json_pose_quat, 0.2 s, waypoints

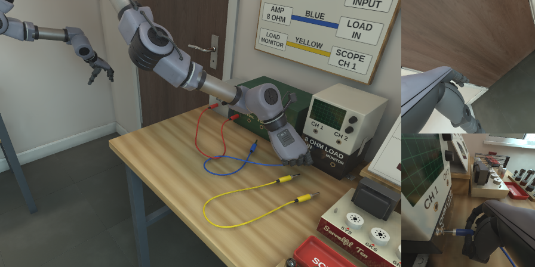R 343 -782 32, 48 0 -88, -29 -94 -15, 2, tips 14 34 108, 22 56 109, 5 45 63, -12 43 56, -28 40 51. L 194 245 -25, -12 32 -94, -99 -11 9, 96, tips 15 12 123, 26 -105 124, 5 -106 125, -16 -106 122, -40 -102 103. Base. Camera -324 -1095 542, 56 63 -54, 76 -65 3
{"right": {"position": [0.343, -0.782, 0.032], "rotation": [0.040, -0.955, 0.161, -0.244], "gripper": 0.002, "thumb": [0.014, 0.034, 0.108], "index": [0.022, 0.056, 0.109], "middle": [0.005, 0.045, 0.063], "ring": [-0.012, 0.043, 0.056], "little": [-0.028, 0.040, 0.051]}, "left": {"position": [0.194, 0.245, -0.025], "rotation": [0.078, -0.728, 0.663, 0.154], "gripper": 0.096, "thumb": [0.015, 0.012, 0.123], "index": [0.026, -0.105, 0.124], "middle": [0.005, -0.106, 0.125], "ring": [-0.016, -0.106, 0.122], "little": [-0.040, -0.102, 0.103]}, "base": [0.000, 0.000, 0.000]}

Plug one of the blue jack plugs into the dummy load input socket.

{"right": {"position": [0.344, -0.782, 0.032], "rotation": [0.040, -0.955, 0.160, -0.244], "gripper": 0.000, "thumb": [0.017, 0.046, 0.103], "index": [0.021, 0.045, 0.103], "middle": [0.005, 0.045, 0.062], "ring": [-0.012, 0.042, 0.056], "little": [-0.027, 0.040, 0.051]}, "base": [0.000, 0.000, 0.001]}
